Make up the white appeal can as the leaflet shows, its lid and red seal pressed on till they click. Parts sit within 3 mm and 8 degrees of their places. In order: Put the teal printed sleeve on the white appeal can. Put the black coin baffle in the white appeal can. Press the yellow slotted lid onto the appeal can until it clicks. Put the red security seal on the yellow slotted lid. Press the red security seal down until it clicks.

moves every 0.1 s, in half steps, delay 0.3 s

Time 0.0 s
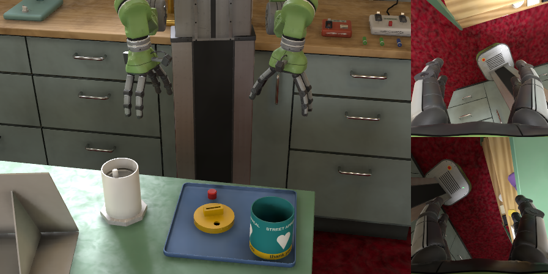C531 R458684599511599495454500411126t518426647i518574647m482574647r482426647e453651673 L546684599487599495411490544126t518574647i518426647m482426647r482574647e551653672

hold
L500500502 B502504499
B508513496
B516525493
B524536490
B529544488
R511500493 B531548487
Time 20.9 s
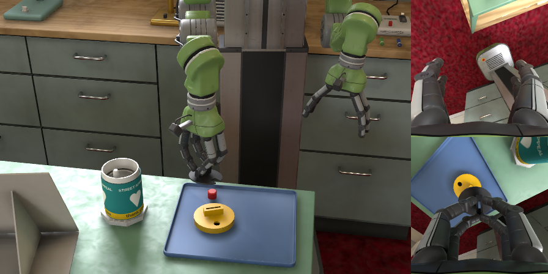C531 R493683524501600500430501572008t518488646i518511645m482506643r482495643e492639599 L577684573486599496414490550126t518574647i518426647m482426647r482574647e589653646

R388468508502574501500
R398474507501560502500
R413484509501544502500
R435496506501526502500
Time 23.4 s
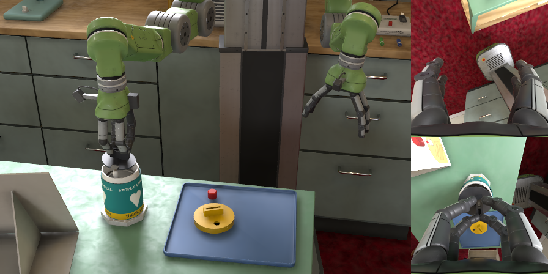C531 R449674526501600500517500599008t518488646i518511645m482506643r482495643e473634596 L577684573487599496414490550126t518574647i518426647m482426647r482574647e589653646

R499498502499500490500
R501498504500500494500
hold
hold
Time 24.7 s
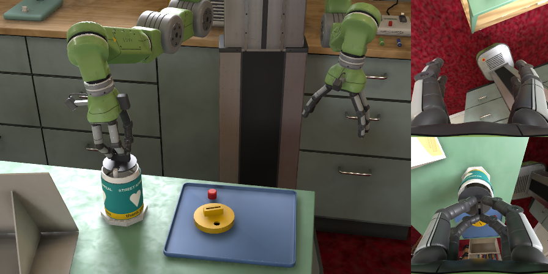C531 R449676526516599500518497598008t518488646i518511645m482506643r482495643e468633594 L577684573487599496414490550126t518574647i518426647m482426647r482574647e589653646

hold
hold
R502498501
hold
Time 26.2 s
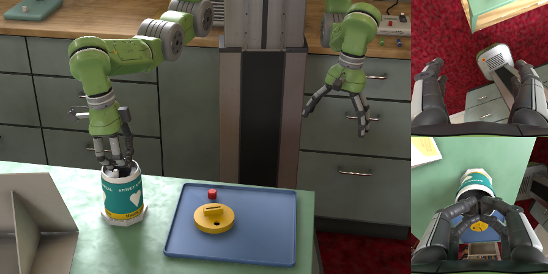C531 R449684525516599500517497598008t518488646i518511645m482506643r482495643e469639595 L577684573487599496414490550126t518574647i518426647m482426647r482574647e589653646

Rt500507497i500490496m500494497r500506497
Rt500501500i500499500m500499500r500501500
Rt500499500i500501500m500501500r500499500
Rt500499500i500501500m500501500r500498500
Rt500498500i500502500m500502500r500498500
Rt500498500m500502500r500498500
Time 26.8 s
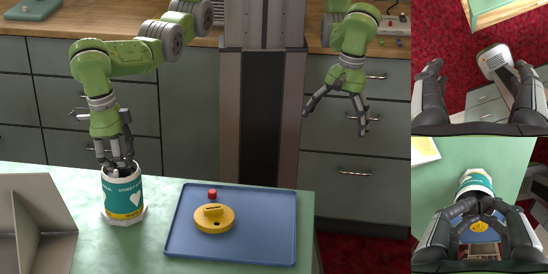C531 R449685526516599500517498598009t518487646i518512646m482506643r482494643e469639595 L577684573487599496414490550126t518574647i518426647m482426647r482574647e589653646

R501498502m500502500
hold
hold
hold
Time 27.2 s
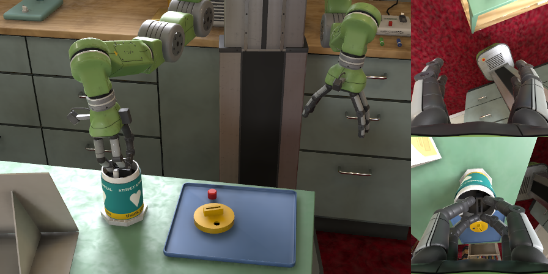C531 R449685526516599500517498598013t518485646i518514646m482508643r482492643e469639595 L577684573487599496414490550126t518574647i518426647m482426647r482574647e589653646

R501490502
R501474502i500501500
R501466504t500499500i500502500m500503501r500497501
R503466503i500502500m500506502r500494502
R502474501t500498500i500502500m500507503r500493503
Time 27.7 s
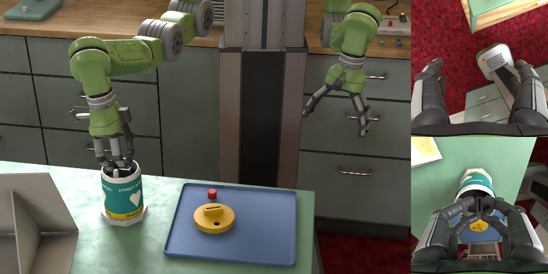C531 R449683525516599500517498598015t518484646i518515646m482510643r482491643e469639595 L577684573487599496414490550126t518574647i518426647m482426647r482574647e589653646

R501486502r500494502
Rm500503501
Rm500502501r500498501
Ri500501500
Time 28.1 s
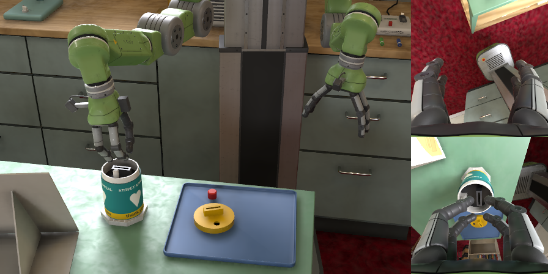C531 R449677526516599499517498598018t518483646i518517646m482515646r482485645e468635595 L577684573487599496414490550126t518574647i518426647m482426647r482574647e589653646

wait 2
R518488499500498500500t500494500i500506500m500506500r500494500
R540482495501496502500t500488500i500511500m500512500r500488500
R571496492499490504500t500485500i500516500m500516500r500484500
R599514488498482507500t500489500
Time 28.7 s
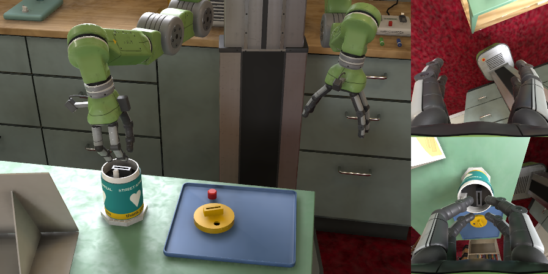C531 R449677526516599500517497598020t518482646i518518646m482518647r482482647e468634595 L577684573487599496414490550126t518574647i518426647m482426647r482574647e589653646

R612530484497476511500
R616540483497472511500
R614548485497470511500
R608552485497470511500
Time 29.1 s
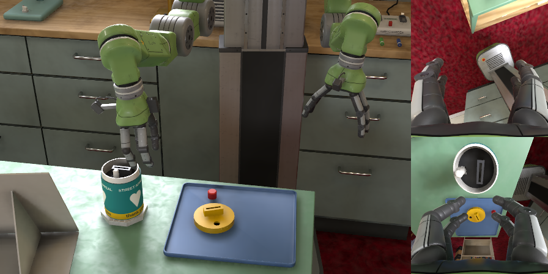C531 R466678523512599500507499600051t518467646i518533646m482533647r482467647e476636595 L577684573487599496414490550126t518574647i518426647m482426647r482574647e589653646

R594554487498476509500
R578550490498482507500
R555544494499490502500
R533538499498496501500
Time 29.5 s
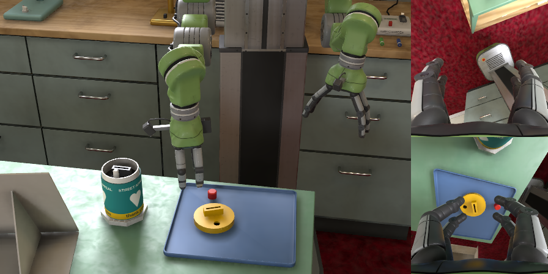C531 R490689519503600501485500599053t518466646i518535646m482535647r482465647e488643594 L578684573487599496414490550126t518574647i518426647m482426647r482574647e589653646

R515524500
R502512501
hold
hold
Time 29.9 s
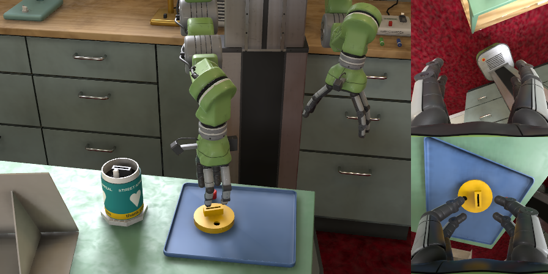C531 R501699518500600501478499598053t518466646i518535646m482535647r482465647e494648593 L578684573486599496414490550126t518574647i518426647m482426647r482574647e589653646

R498498501500498500500
hold
R499500502500500500500
hold
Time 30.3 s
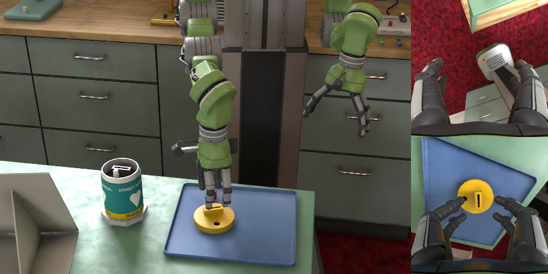C531 R501700518500600500478500598053t518466646i518535646m482535647r482465647e494649594 L577684573486599496414490550126t518574647i518426647m482426647r482574647e589653646

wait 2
R501498502
R501502502t500502500i500498500m500497500r500503500
R500522500t500508500i500492500m500491500r500509500
R499542498t500512500i500488500m500488500r500512500
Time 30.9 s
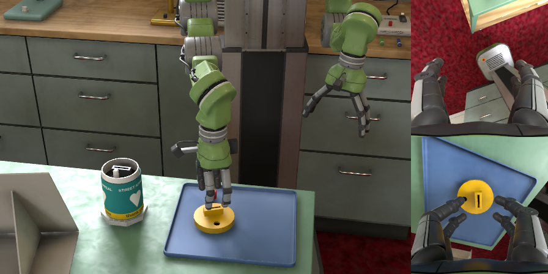C531 R501700518500600500478500597053t518466646i518535646m482535647r482465647e494649594 L578684573486599496414490550126t518574647i518426647m482426647r482574647e589653646

R500544500t500512500i500488500m500487500r500512500
R499532502t500512500i500488500m500487500r500513500
R499516502t500511500i500489500m500489500r500511500
Rt500505500i500495500m500494499r500506499
